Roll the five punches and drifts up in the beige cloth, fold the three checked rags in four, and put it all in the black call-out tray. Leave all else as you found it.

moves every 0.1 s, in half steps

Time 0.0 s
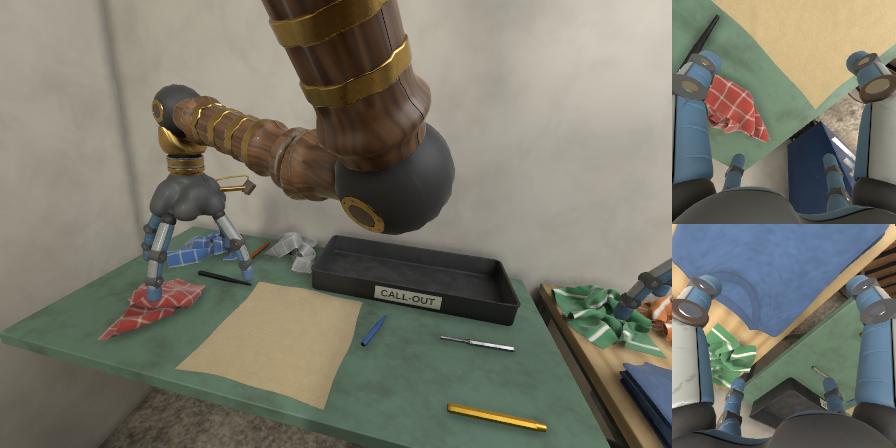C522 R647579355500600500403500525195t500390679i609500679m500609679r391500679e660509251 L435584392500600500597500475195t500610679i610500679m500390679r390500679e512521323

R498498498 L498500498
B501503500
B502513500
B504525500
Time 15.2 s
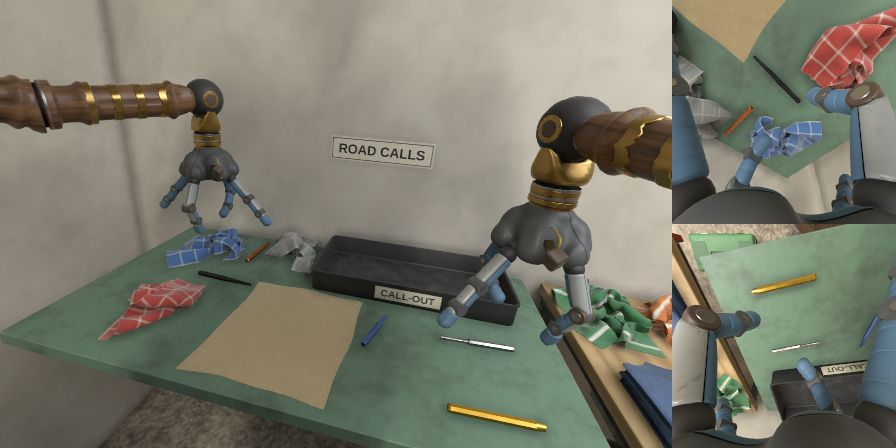C522 R576580359500600500466500594071t500447679i646500658m500538669r354500658e594511256 L426581443500600500472500404070t500552679i646500657m500462669r354500657e353510367

R489500475500526502500t500512496m500488491e519480491 Lt500487493m500511492
R489502477500526500500t500512490m500489495e519480491 Lt500488489m500511496
R489500477500526500500t500511486m500490498e518478493 L498500498500502500500t500490488m500507499
R489500477500526502500t500511488m500494500e518478493 L498500500t500488490m500506499
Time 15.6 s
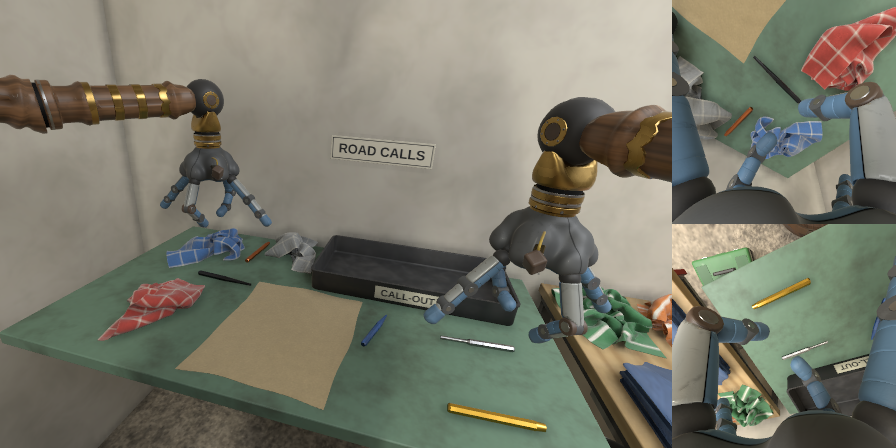C522 R574581354500600500486500599043t500463667i646500658m500526663r354500658e598506253 L426581443500600500471500404043t500537667i646500657m500473663r354500657e353510367

R489500477500524502500t500511493m500496500e518478493 Lt500490494
R489500477500524500500t500508497e518478495 Lt500492497
R489500477500526500500t500506499e518476495 L500500498t500495499
R491500477500526500500t500504500e518476495 Lt500496500
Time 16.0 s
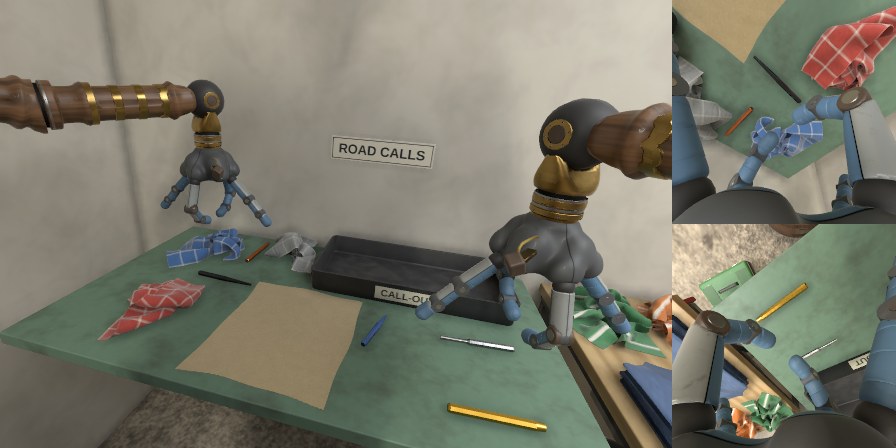C522 R572581350500600500504500600031t500472663i646500658m500523663r354500658e602501250 L426581443500600500471500404032t500527663i646500657m500476662r354500657e353510367

R491500477500524500500t500504500e516478497 L498500498500502500500t500501501
R491498481500520502500t500500498i498500501m500494496r502500501e514482499 Lt500500498i497500503m500507497r503500503
R493498488500514502500t500502500i500500499m500501500r500500499e510486503 Lt500498500i499500500m500501501r501500500
R496500494i501500499m500501500r499500499e506492504 Lt500495498i498500502m500504498r502500502
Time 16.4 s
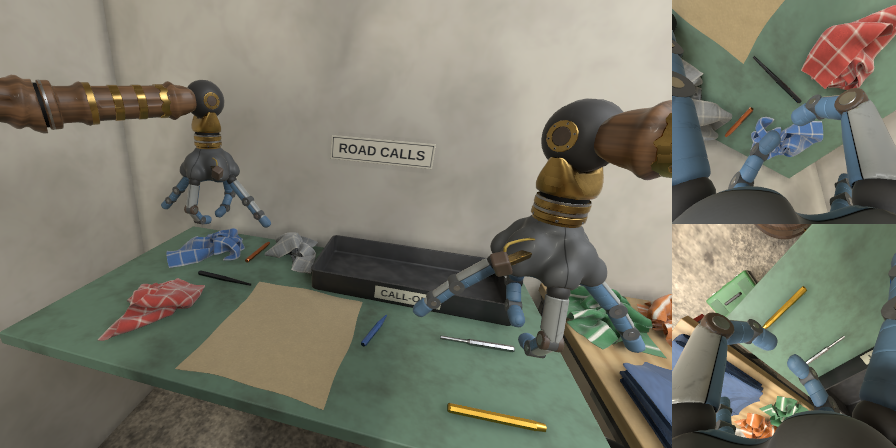C522 R570581346500600500519500598026t500475662i644500659m500521661r356500659e605497249 L426581443500600500470500404026t500525662i644500659m500479662r356500659e353510367

R498500496m500503502 Lt500491496i496500503m500508494r504500503
L500500498t500499501i504500496m500498501r496500496
Li504500496r496500496
hold
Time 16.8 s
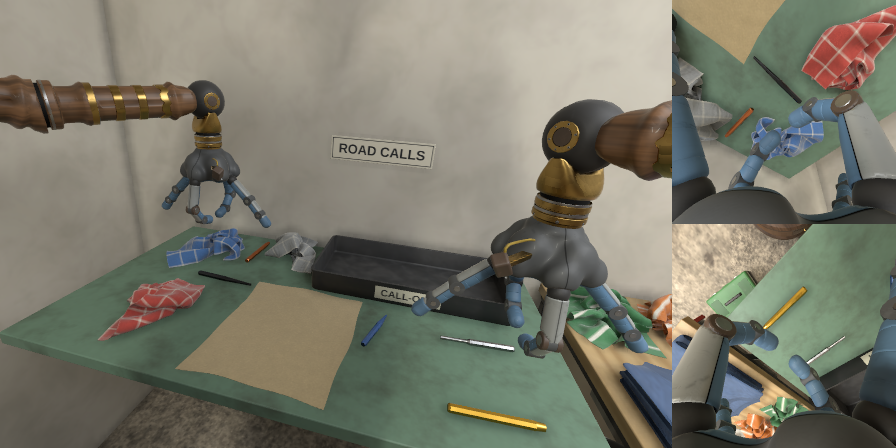C522 R570582346500600500519500598027t500477663i646500657m500523663r354500657e605496249 L426582443500600500470500404024t500522663i645500658m500479662r355500658e353510368

hold
R498498498
R496496496 Lm500499500
hold
R498498498
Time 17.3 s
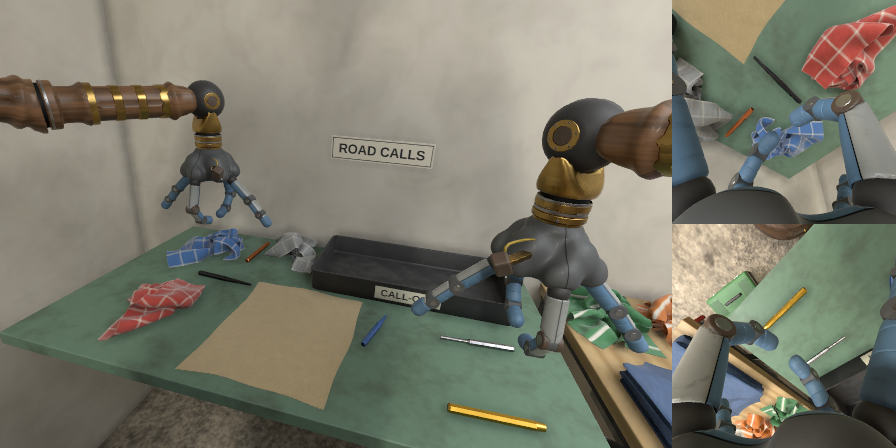C522 R570581346500600500519500598027t500477663i646500657m500523663r354500657e605496248 L426582443500600500470500404027t500523663i646500657m500477663r354500657e353510368

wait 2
R498502498 L498502500
R498512498e500516506 L498512498e502510506
R498528498e500532506 L498526498e502526506
R498540498e500542506 L498540498e504540504
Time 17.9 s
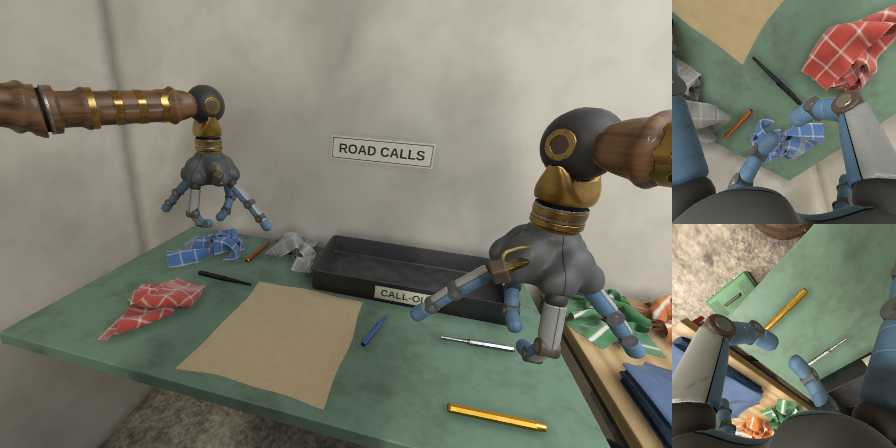C522 R570585346500600500519500598027t500477663i646500657m500523663r354500657e605500248 L426585443500600500470500404027t500523663i646500657m500477663r354500657e353513368

R500548500e500546506 L500548498e506544502
R500550500e498548506 L500550498e506544502
R498544498e500544506 L498544498e504542502
R498538498e502542504 L498538498e502540502
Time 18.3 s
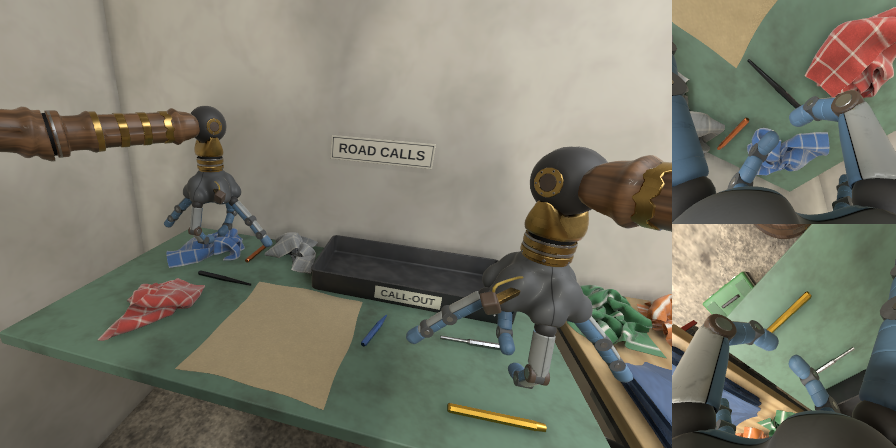C522 R570596346500600500519500598027t500477663i646500657m500523663r354500657e605509249 L426596443500600500470500405027t500523663i646500657m500477663r354500657e354523367

R500538498e500542504 L498538498e502540504
R500540498e500544506 L498540498e504540504
R498540498e500542506 L498540498e504540504
R498538498e500542506 L498538498e504540504
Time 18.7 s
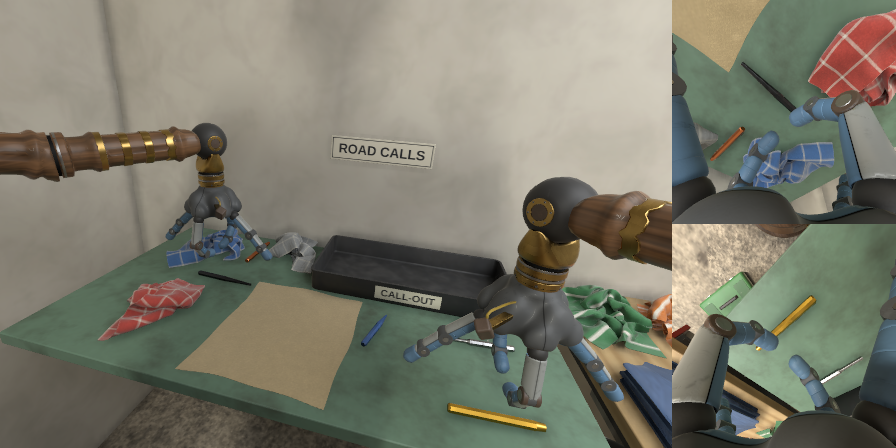C522 R570604346500600500519500598027t500477663i646500657m500523663r354500657e605519249 L426604443500600500470500404027t500523663i646500657m500477663r354500657e354532367

R498536498e502542506 L498536498e502540504
R500530498e502540504 L498530498e500538506
R500516498e502528504 L498518500e502526506
hold
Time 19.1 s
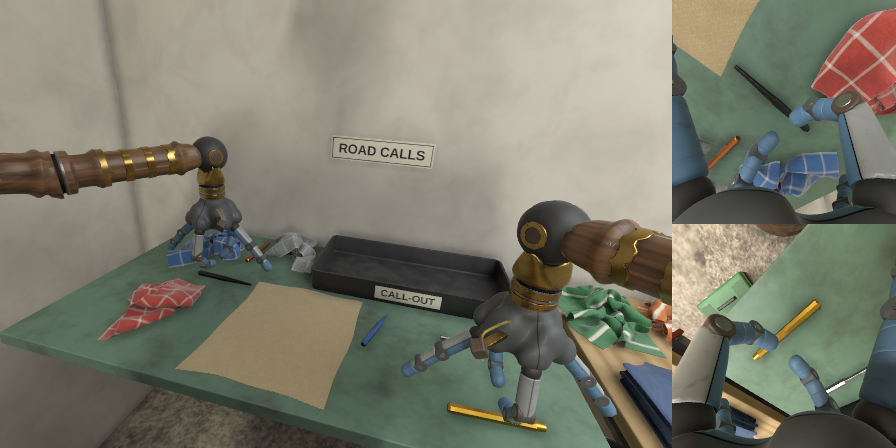C522 R570611346500600500519500598027t500477663i646500657m500523663r354500657e605526248 L426612443500600500470500404027t500523663i646500657m500477663r354500657e353540368

hold
hold
hold
hold
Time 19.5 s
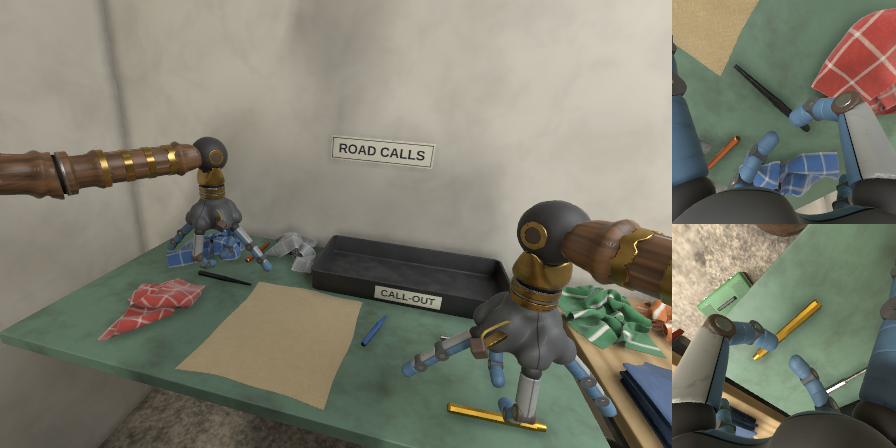C522 R570611346500600500519500598027t500477663i646500657m500523663r354500657e605526248 L426612443500600500470500404027t500523663i646500657m500477663r354500657e353540368

R498508500 L500506498
R498516498 L498514498
R498526498 L498526498
R500534498 L498532498
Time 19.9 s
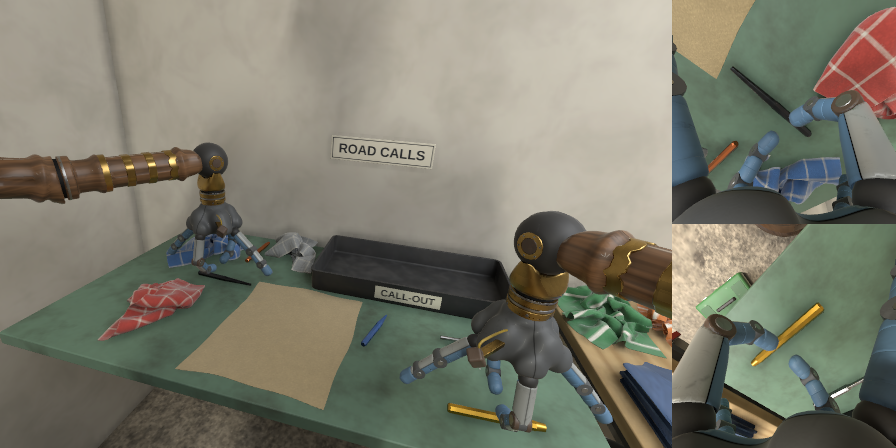C522 R570615346500600500519500598027t500477663i646500657m500523663r354500657e605527249 L426615443500600500470500405027t500523663i646500657m500477663r354500657e354541367

R500536498 L498536498
R498536498 L500536498
R498528498500502500500 L500528498
R500518498 L500518498
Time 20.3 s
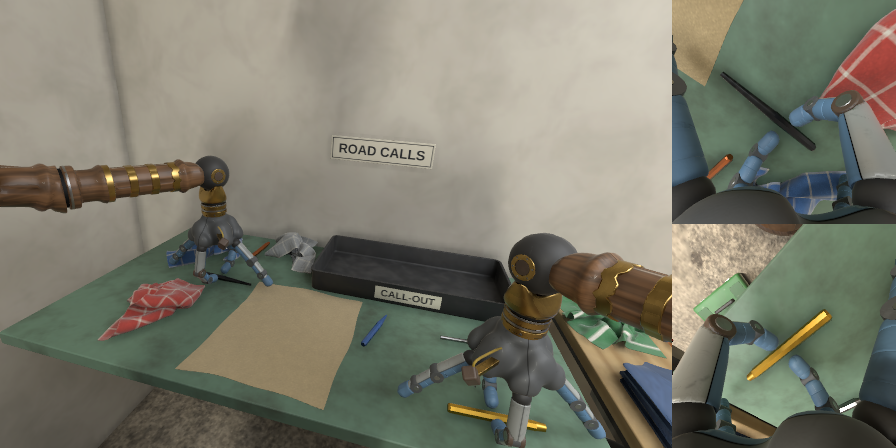C522 R570623346500600500520500598027t500477663i646500657m500523663r354500657e603530249 L426623443500600500470500404027t500523663i646500657m500477663r354500657e356543366

R500508498500500498500 L498508498
hold
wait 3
R498500498 L498500500
hold
